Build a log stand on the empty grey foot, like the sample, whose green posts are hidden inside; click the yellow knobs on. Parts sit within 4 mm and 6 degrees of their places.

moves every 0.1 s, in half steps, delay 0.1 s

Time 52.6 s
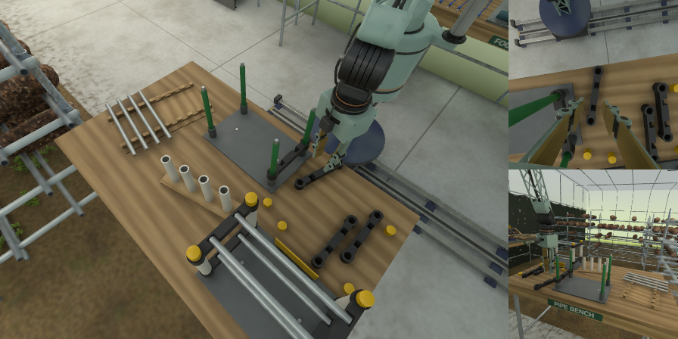C558 R562670364500600501548501413046e599490422

R500530500
R500512500
hold
hold
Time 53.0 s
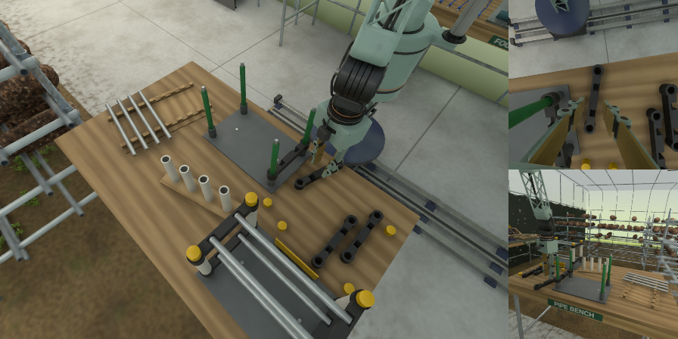C558 R563677364500600500548500412046e596494419

hold
R500518500
R500536500
R500548500
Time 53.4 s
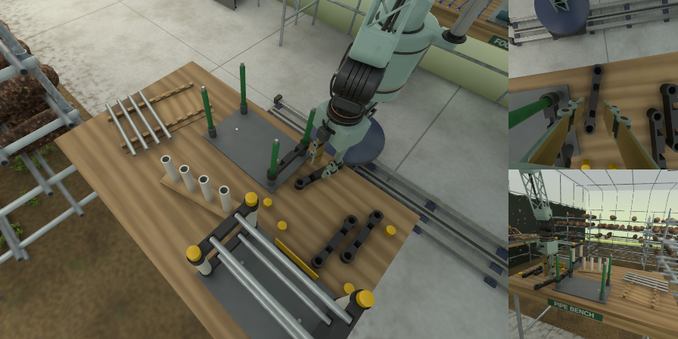C558 R563680364500600500548500413046e596495419

R502544501
R500534500
R500522500
hold
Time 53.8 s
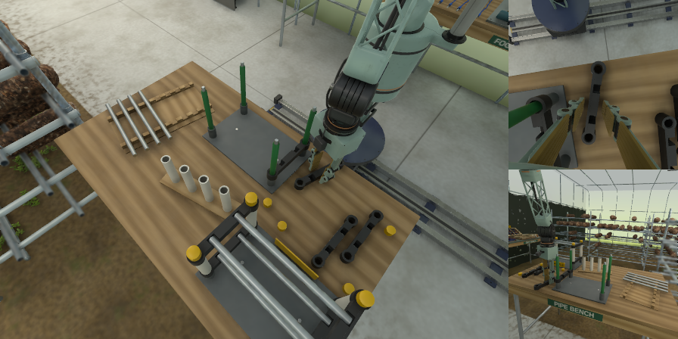C558 R563688364500600500548500413046e593501415

R500502500
hold
R500500500500500500460
R500500500500500500460
R500500500500500500460
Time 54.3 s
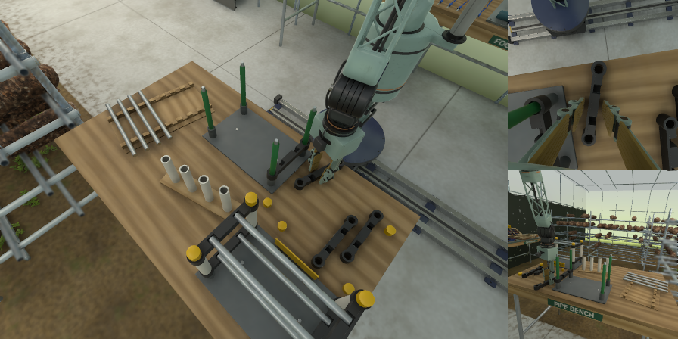C558 R563688364500600500548500413046e593501414

R500500500500500500460
R500500500500500500471
hold
hold
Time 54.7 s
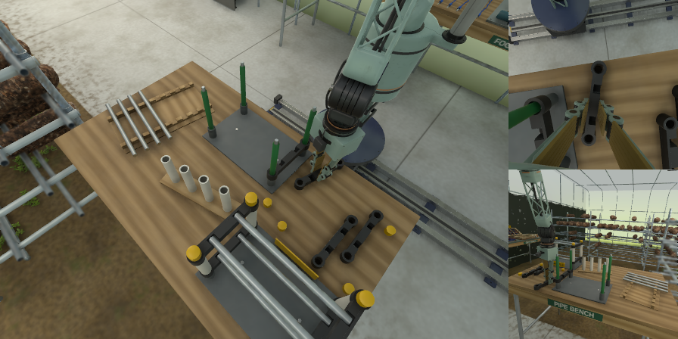C558 R563688364500600500548500413023e593501414

hold
R500480500
R500456500
R499420502
R497394503
R492374505
